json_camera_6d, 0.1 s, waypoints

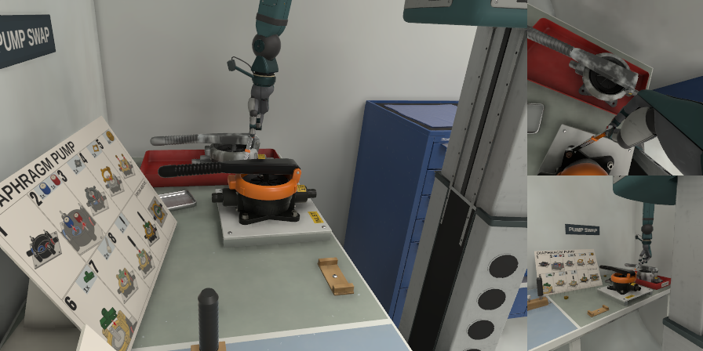R -32 -118 1052, -16 96 -22, 9 23 97, 0, tips 14 42 123, 17 51 124, 7 45 63. Base. Camera 478, 4 -92 -39
{"arm": {"position": [-0.032, -0.118, 1.052], "rotation": [-0.983, -0.141, 0.122, 0.086, 0.233, 0.969], "gripper": 0.000, "thumb": [0.014, 0.042, 0.123], "index": [0.017, 0.051, 0.124], "middle": [0.007, 0.045, 0.063]}, "base": [0.000, 0.000, 0.000]}

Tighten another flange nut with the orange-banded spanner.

{"arm": {"position": [-0.040, -0.116, 1.051], "rotation": [-0.997, -0.082, 0.010, -0.009, 0.227, 0.974], "gripper": 0.000, "thumb": [0.019, 0.064, 0.113], "index": [0.024, 0.021, 0.103], "middle": [0.007, 0.045, 0.063]}, "base": [0.000, 0.000, 0.000]}
